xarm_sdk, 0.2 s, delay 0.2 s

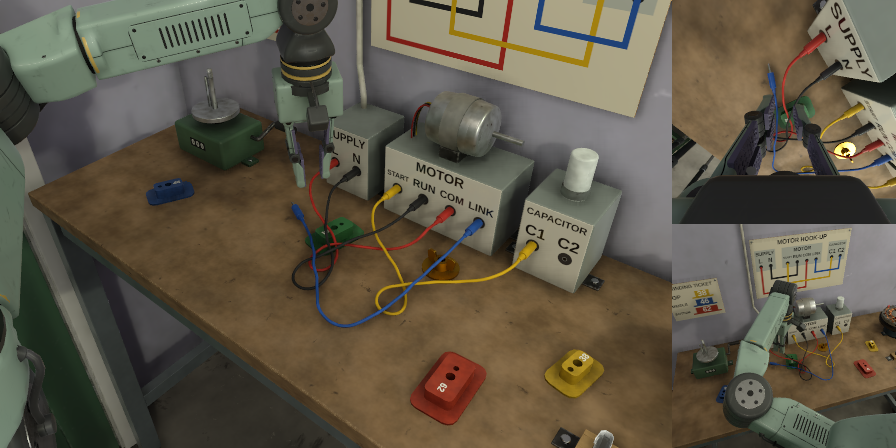R 687 266 105, 5 9 -99, 93 -37 1, 24. Base. Camera 332 -355 549, 42 67 -61, 83 -55 -3
arm.set_servo_cartesian([687.5, 265.8, 105.2, 179.5, -5.7, 68.1])
arm.set_gripper_position(169)
base.move(0.0, 0.0, 0.0)

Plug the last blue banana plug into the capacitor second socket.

arm.set_servo_cartesian([661.7, 308.5, 71.4, 179.7, -5.9, 77.6])
